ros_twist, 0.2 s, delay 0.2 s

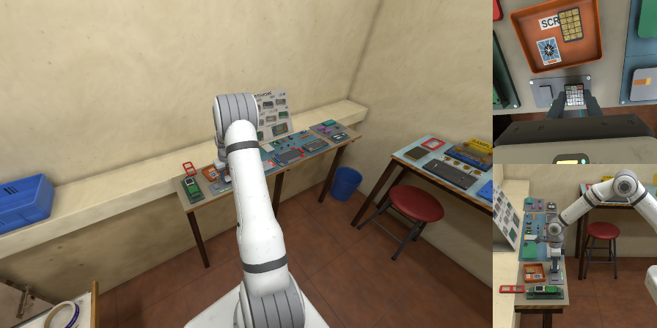R 609 -195 40, -1 0 -100, -5 -100 0, 36. Camera -6 103 712, 63 -42 -65, -55 -83 0

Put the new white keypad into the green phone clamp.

twist: {linear: {x: 0.042, y: 0.227, z: 0.025}, angular: {x: 0.00, y: 0.00, z: 0.00}}
gripper: {position: 0.030}
